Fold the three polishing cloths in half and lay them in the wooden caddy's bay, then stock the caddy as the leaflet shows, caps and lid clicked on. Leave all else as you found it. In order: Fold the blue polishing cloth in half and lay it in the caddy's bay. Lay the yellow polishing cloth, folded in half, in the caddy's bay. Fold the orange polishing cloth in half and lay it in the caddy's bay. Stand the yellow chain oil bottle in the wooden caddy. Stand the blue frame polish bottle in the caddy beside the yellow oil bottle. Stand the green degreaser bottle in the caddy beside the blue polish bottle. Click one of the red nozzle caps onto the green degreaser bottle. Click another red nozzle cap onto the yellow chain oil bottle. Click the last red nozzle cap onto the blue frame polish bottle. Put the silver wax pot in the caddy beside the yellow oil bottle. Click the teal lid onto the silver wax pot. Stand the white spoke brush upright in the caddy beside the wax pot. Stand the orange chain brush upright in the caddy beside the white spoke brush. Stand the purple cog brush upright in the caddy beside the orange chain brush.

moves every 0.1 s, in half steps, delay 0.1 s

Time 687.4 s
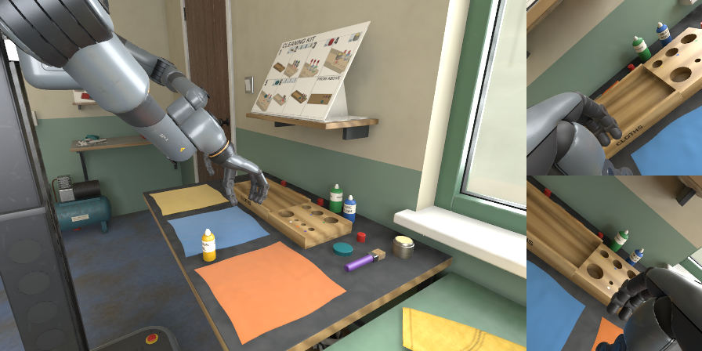C517 R484568422500600500587500549040t517520623i526576624m506578624r485579621e443478330 L459564475500600500413500450040t517480623i526425624m506423624r485421621e401481538

R462538525m500501500 L470546486500502500500e518500483
R468542518500502500500i500503500 L476548487500502500500e523498478
R472546515 L480552490e530494472
R477548512 L483556492e534496466
R482552508 L487558493e533500460
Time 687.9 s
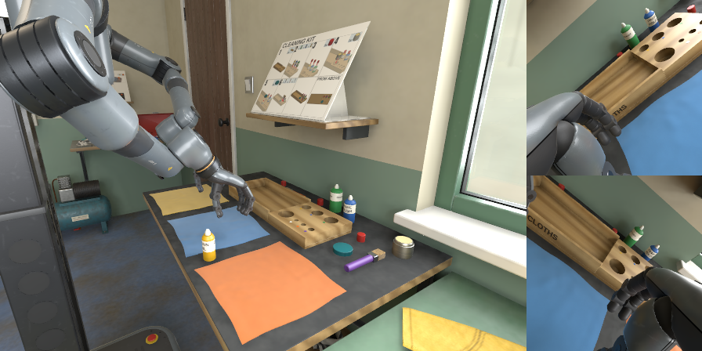C517 R475579427500600500588500548046t516516624i526578625m506579625r485579621e437492335 L452577471500600500412500452046t517485623i526422624m506422624r485421621e406481533

R487556505 L487562493e532502456
R489556504 L489562494e531506451
R492540500 L493544494e520508463
R496518499 L498518500e510504484
hold
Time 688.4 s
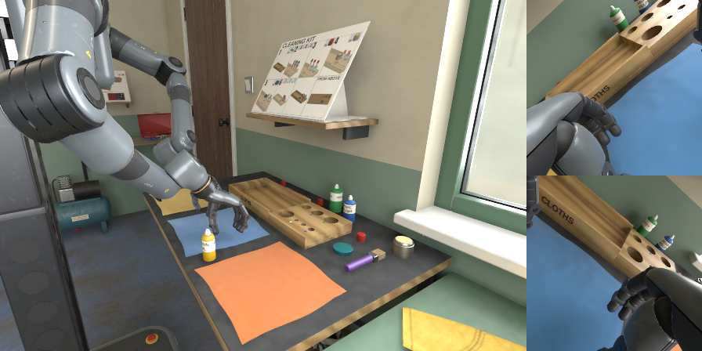C517 R472592428500600500588500548046t516516624i526578625m506579625r485579621e433501340 L449592470500600500412500452046t517485623i526422624m506422624r485421621e414482521

hold
hold
hold
R500508498 L498510498
R500518498502500500500 L499520496
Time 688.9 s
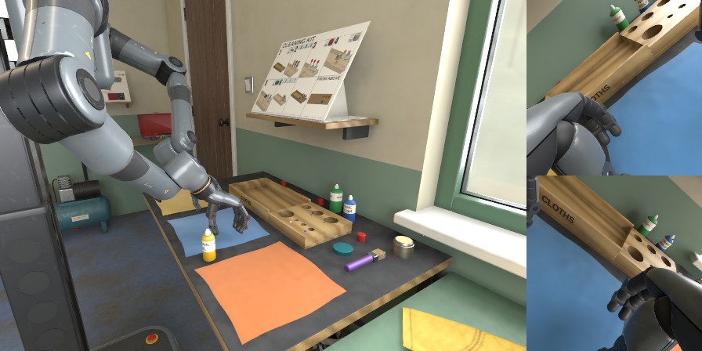C517 R472592428500600500588500548046t516516624i526578625m506579625r485579621e433501340 L449592470500600500412500452046t517485623i526422624m506422624r485421621e414482521

R500522500 L499522496502500498500
R500520500 L498520500
R500512500 L498512500500500500500
hold
hold
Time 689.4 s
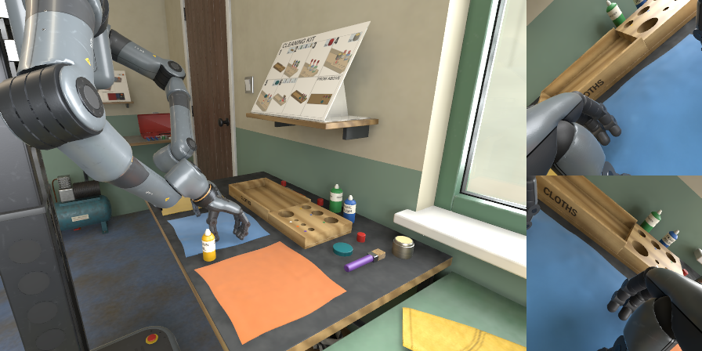C517 R472597428500600500588500548046t516516624i526578625m506579625r485579621e431503341 L449597469500600500412500452046t517485623i526422624m506422624r485421621e414486518

hold
L500502500
R500504500 L500504500
R500506500 L498506500
R500506500
R500506500 L500504500
R500506500 L500506500
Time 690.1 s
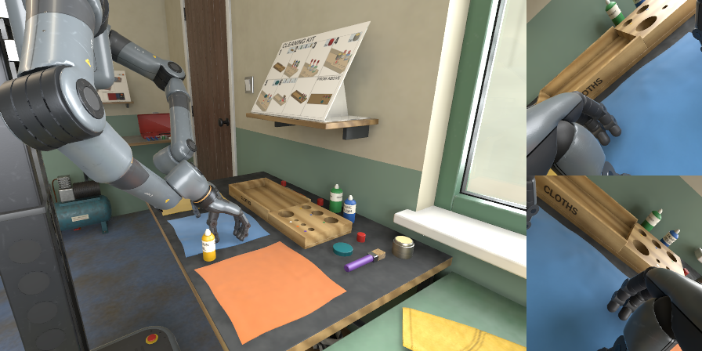C517 R472598428500600500588500548046t516516624i526578625m506579625r485579621e431504341 L449598469500600500412500452046t517485623i526422624m506422624r485421621e414486518

R500506500 L500506500
R500506500 L500504500
R498506500 L500506500
hold
hold
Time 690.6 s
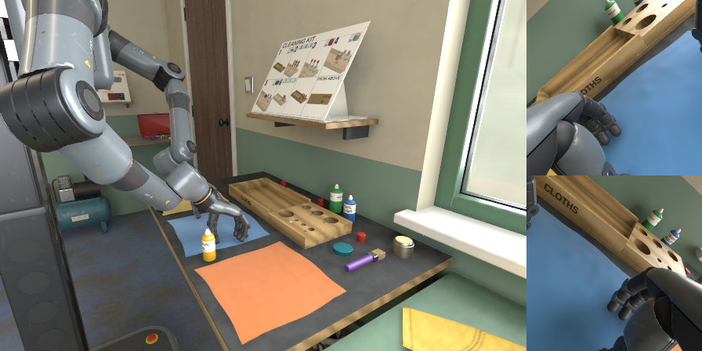C517 R472599428500600500588500548047t516516624i526578625m506579624r485579621e431505342 L449599469500600500412500452046t516485623i526421624m506422624r485421621e413487518

Rt501499499 Lt501500501
hold
Rt502499500m500500501
hold
Rm500500501
hold
Rt501505500i500495500m500495500r500495500 Lt501495500i500505500m500504500r500505500
Rt500505500
R498508500i500495500m500495500r500495500 Li500505500m500504500r500505500
Rt500504500i500495500m500500499r500495500 Lt501495500i500504500m500504500r500505500
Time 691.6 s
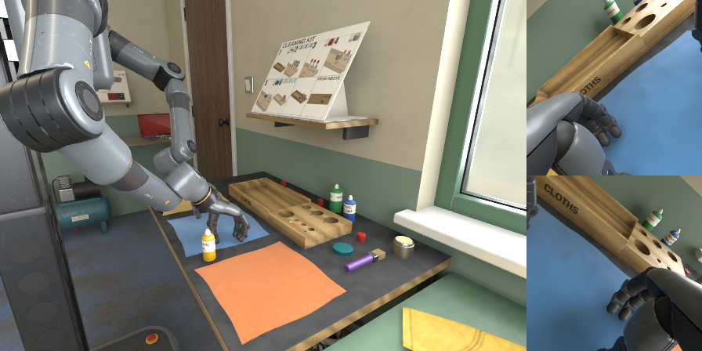C517 R472599428501600501588499548043t517516623i526575625m506578625r485575621e431505342 L449599469500600500412500452042t516484624i526425624m506425624r485425621e413487518

R498506498t500505500i500495500r500495500 L502504502t501495500i500504500m500504500r500505500
Ri500495500r500494500 Lt501495500i500504500m500504501r500505500
Rt501505500i500495500r500494500 Lt501494499i500504500m500504500r500505500
Ri500495500m500501501r501494500 Li500504500m500505500r500505500
Rt501506500i499494500r501494500 L504506503t501498500i500504500m500505500r500505500
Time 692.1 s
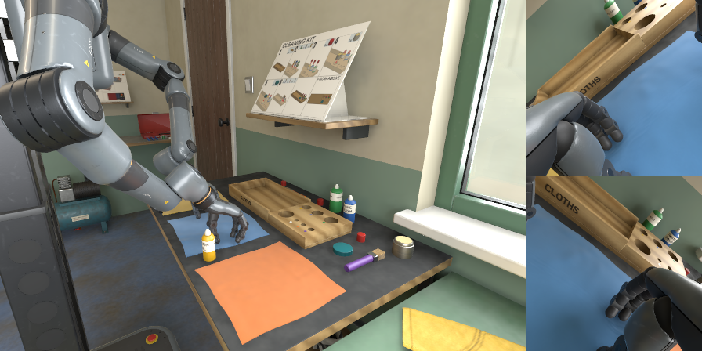C517 R472599428500600501588500548039t516518624i526569625m506578624r486567621e431505342 L448599469500600500412500452035t516482624i526431625m506431625r486432621e413487518

R500508498i499493500r501494500 Li500505500m500505500r500505500
Rt500506500i499492499r501494500 Li500505500m500505500r500505500
R498508498t500507500i500497499r501494500 Li499506500m500505500r500506500
Rt500507500r501494500 L500504502i499507500m500505500r500506500
Rt500508499r501494499 Li500505500m500505500r501506500
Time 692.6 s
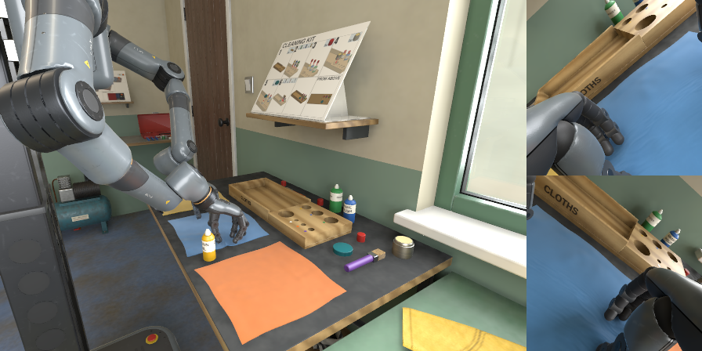C517 R472599429500600501588499548033t516522624i525565625m506578625r487557621e431505342 L449599469500600500412500452030t516483624i525434625m506438625r486440621e413487518

R500506498t501509498i500496499m500497499r500504500 Li500502499m500505500r501506500
Rt503524493i499487496m500492498r499511500 L498508500m500505500r501506500
Rt504535485i498480492m500487497 Lm500505500r501506500
R500504498t504533484i498481492m500487497r500505500 L498506502m500505500
R500504498i499483493m500490498r500500499 Lm500505500
